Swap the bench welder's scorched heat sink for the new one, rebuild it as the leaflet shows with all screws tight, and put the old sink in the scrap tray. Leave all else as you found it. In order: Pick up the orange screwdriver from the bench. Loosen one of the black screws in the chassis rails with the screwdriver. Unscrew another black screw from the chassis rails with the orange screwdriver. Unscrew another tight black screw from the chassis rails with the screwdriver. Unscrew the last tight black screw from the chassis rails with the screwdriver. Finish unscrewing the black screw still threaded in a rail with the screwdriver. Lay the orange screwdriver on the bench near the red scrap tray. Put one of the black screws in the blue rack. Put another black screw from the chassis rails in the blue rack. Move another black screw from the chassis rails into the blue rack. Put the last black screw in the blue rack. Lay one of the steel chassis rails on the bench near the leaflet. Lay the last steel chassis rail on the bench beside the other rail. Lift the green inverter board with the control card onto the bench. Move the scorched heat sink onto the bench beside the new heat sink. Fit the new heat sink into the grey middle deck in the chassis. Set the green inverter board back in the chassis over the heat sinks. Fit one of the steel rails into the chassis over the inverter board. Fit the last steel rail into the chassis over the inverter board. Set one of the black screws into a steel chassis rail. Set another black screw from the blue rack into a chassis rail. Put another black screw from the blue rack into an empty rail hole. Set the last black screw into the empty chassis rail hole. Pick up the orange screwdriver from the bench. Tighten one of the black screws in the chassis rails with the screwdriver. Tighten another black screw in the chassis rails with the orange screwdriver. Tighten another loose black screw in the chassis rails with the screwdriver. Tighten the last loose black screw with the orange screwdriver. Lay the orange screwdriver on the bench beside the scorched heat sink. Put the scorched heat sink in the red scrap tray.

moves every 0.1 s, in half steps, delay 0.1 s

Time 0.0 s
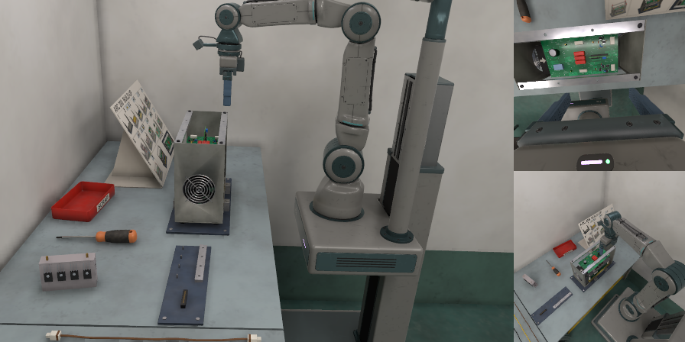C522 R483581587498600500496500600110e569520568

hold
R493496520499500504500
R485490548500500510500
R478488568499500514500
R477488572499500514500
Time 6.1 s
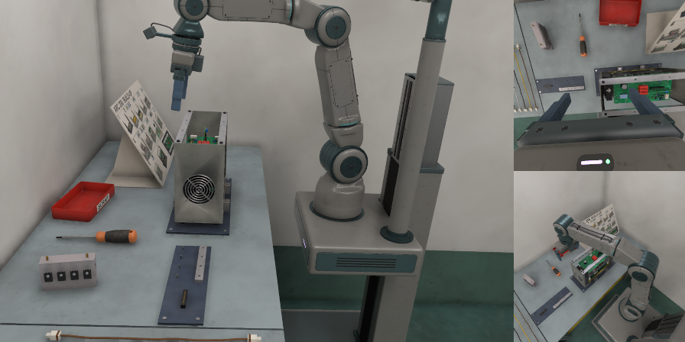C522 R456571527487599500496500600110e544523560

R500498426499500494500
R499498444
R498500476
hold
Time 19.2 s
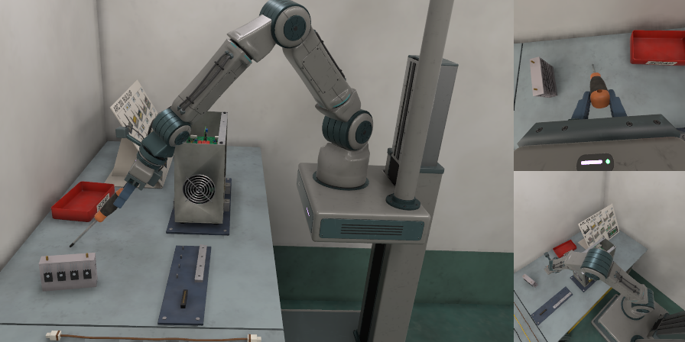C522 R424626508445584498496500600033e516518535

R513458485501500481500
R514462488500500480500
R516474492500500480500
R519486491500500480500
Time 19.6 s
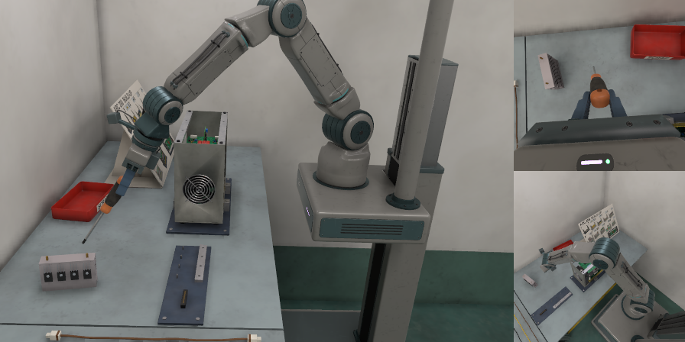C522 R427618505458591499496500600033e514516543

R520494490501500478500
R520494490499500477500
R520494490499500477500
R519496491501500478500
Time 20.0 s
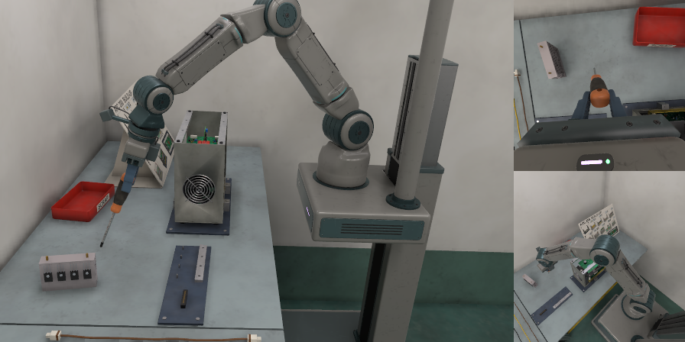C522 R432616503476597499496500600032e511518545

R518496489501500478500
R518494489501500478500
R518492489501500478500
R517494490501500478500
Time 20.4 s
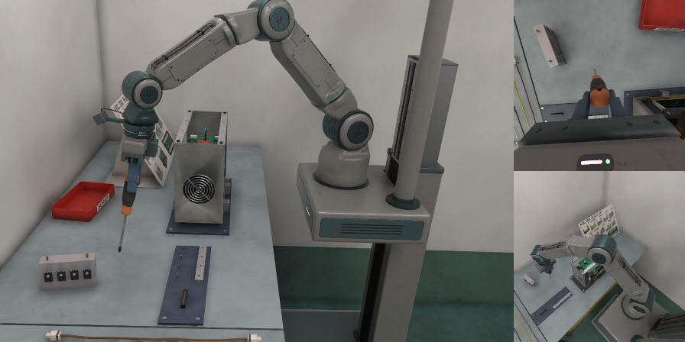C522 R436614500492600500496500600032e507521544

R510496493
hold
R502498501500500500500
hold
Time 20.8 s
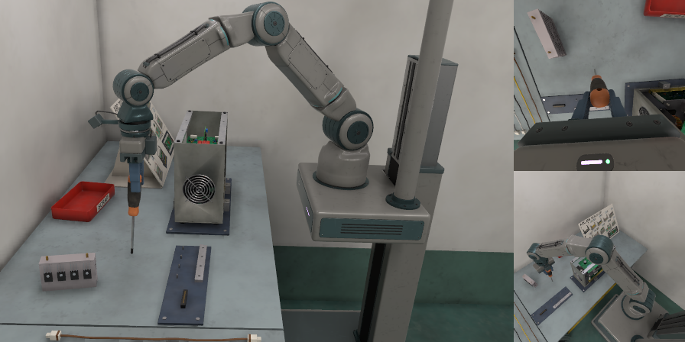C522 R437614499498600500496500600032e505523544

hold
R500500500500500500497
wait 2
R500498500
R500498500500500500496
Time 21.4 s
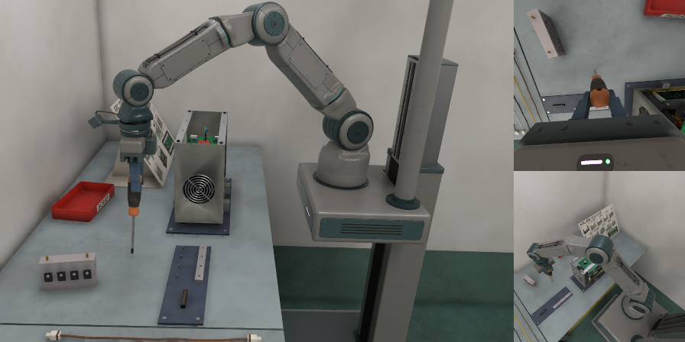C522 R437614500498600500496500600032e505523544

R500504500500500500509
R500512500
R500514500
R500514500
R498512499
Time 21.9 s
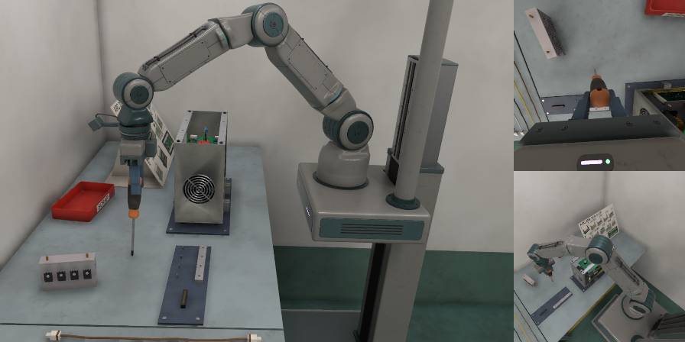C522 R437616499498600500496500600032e505524544

R495514496
R494518495
R495520494
R494518495
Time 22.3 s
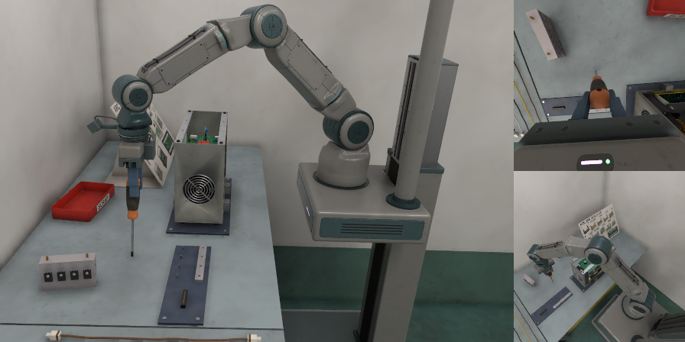C522 R436617499498600500496500600033e504525543

R492516494
R492516497
R494516495
R494516495
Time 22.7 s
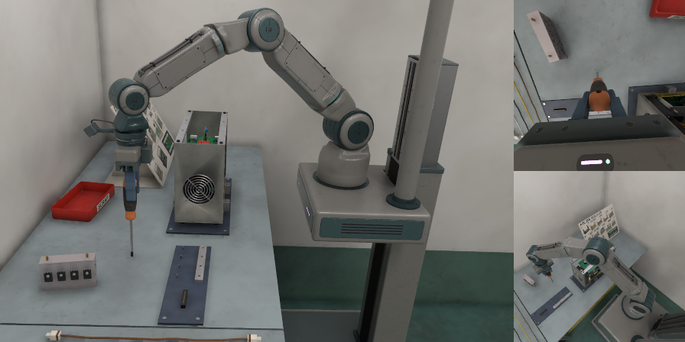C522 R434619497497600500496500600033e502527542

R494516495
R494516495
R494516495
R497516498
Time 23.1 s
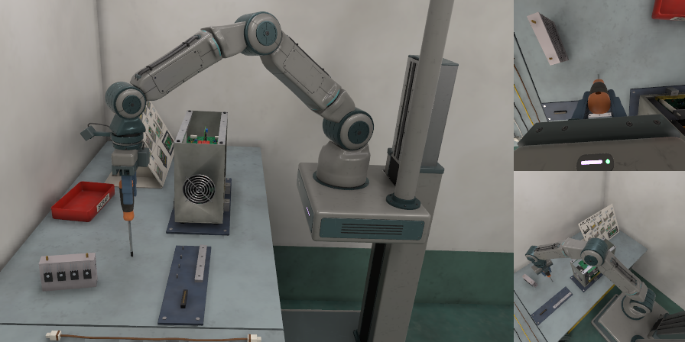C522 R433621496498600500496500600032e500530541

R500514500
R502512501
R500512500
R500512500
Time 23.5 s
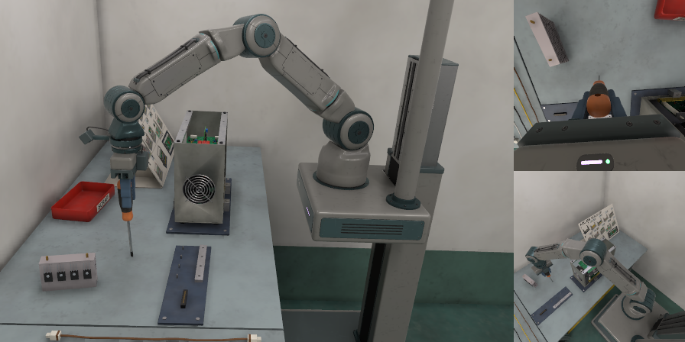C522 R432623496498600500496500600032e500530540

hold
hold
hold
hold
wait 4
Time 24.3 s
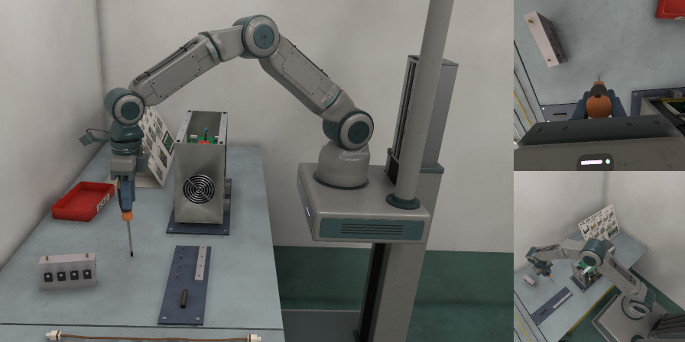C522 R432624496498600500496500600032e500530540

R500502500500500500490
R500500500
hold
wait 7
R506484502500510500500
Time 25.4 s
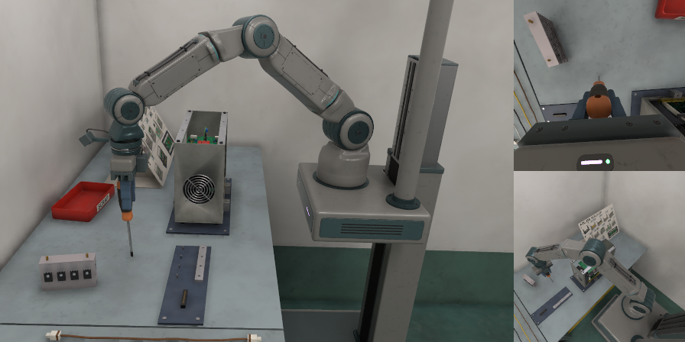C522 R432623496498600500497500600031e500530540

R512468507500520500500
R516460509500522500500
R513464512501524498500
R514476515500528500500
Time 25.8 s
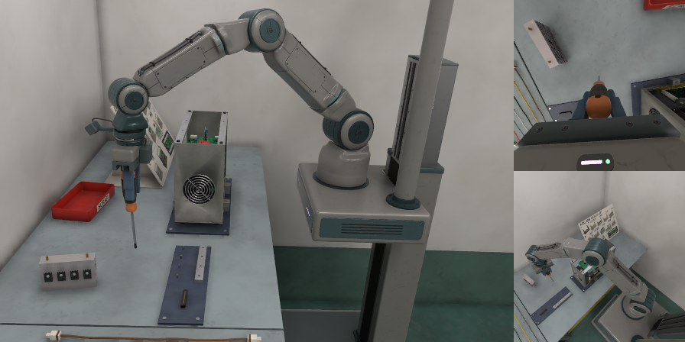C522 R435616497498600500512500599031e504525541

R516488519500534500500
R519492524500536500500
R519494524500536500500
R521496523500536500500
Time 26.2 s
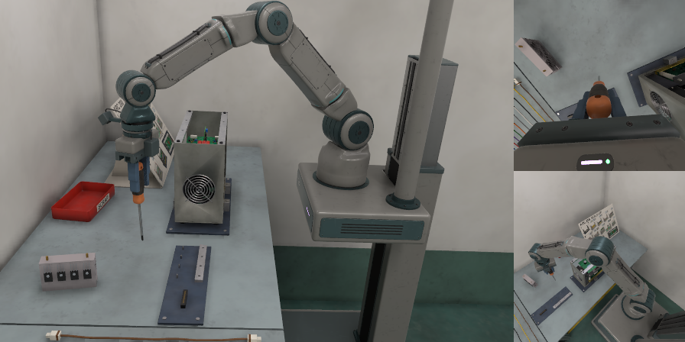C522 R439614502498600501537500593031e509521542

R521496523500536500500
R522496524500536500500
R522494524500538500500
R521494523501538498500
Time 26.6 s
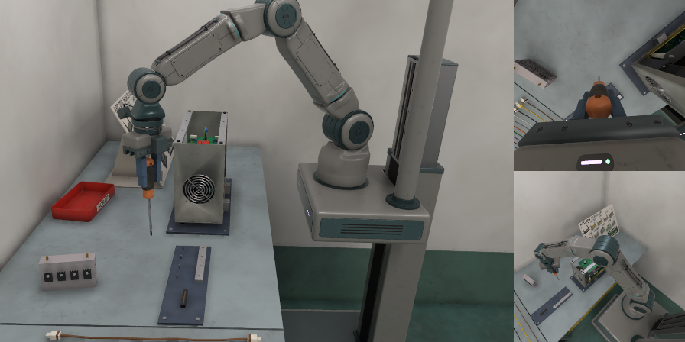C522 R444614507498600501562500579031e514516544

R519494521501536498500
R517496520500536500500
R520494520500536500500
R521496523500536500500
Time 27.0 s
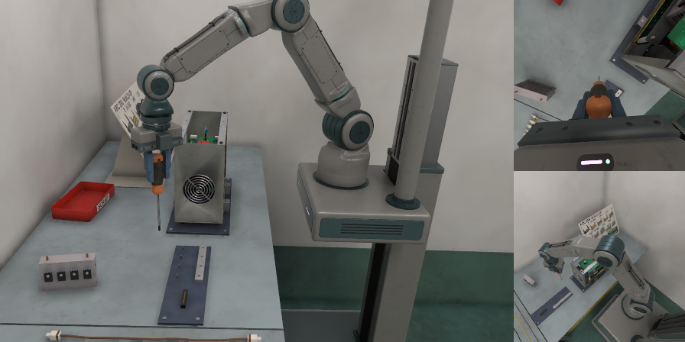C522 R448613512499600502583500556031e518513544

R519496524500536500500
R519494524500536500500
R519492521500536500500
R522494521500536500500
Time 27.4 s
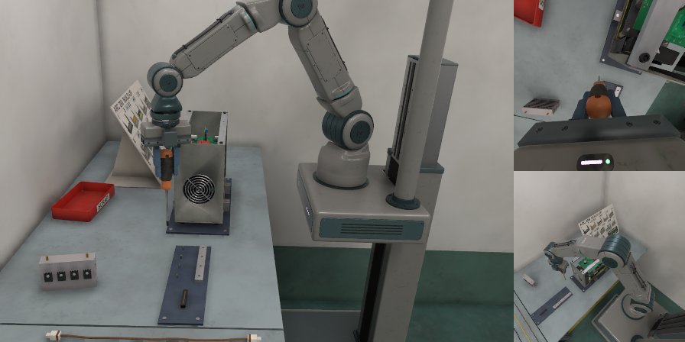C522 R452612516499600502594500534031e523510546

R521494523500536500500
R519496524500536500500
R517496520500534500500
R511498513501522498500
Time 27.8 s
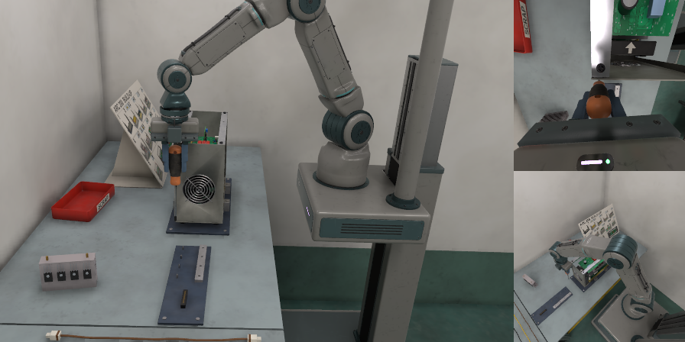C522 R456611521500600502600500506031e527507547

hold
hold
R500498500
hold
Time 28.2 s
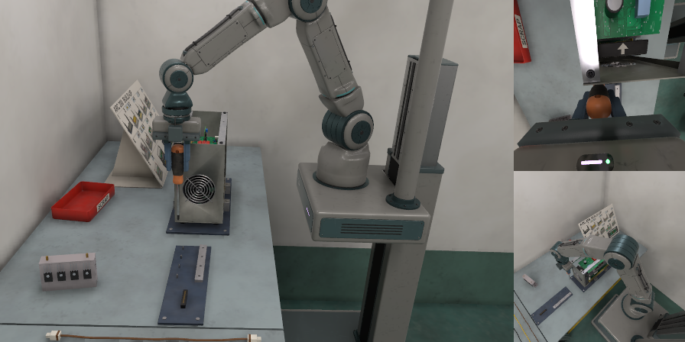C522 R456611522501600502600499504031e527507547

hold
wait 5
R501498506499500502509
R499498512
R499498514
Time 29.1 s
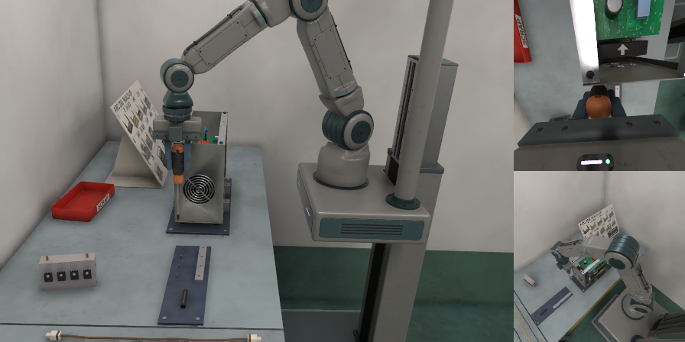C522 R456610523500600502600500504032e528506547

R499500514
R500500510
R500498507
R500498507
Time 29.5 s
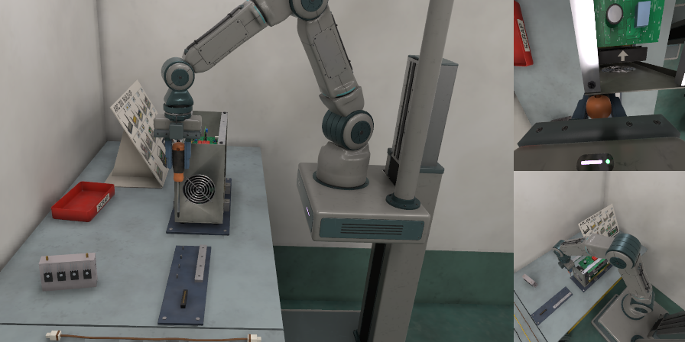C522 R456610525500600502600500504032e528506548

R499500509
R499500509
R499500509
R499500509
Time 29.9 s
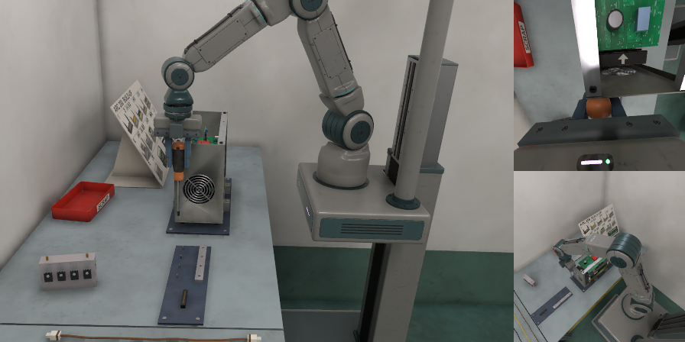C522 R456610526500600502600500505032e528506549

R499500512
R498500513
R498500513
hold
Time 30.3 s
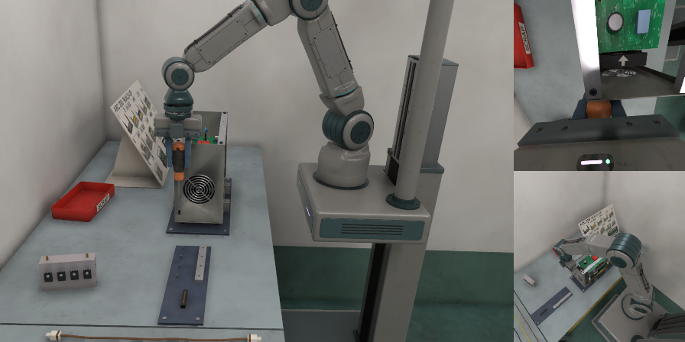C522 R456611527500600502600500505032e528506549

hold
hold
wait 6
R499500509
R499500512
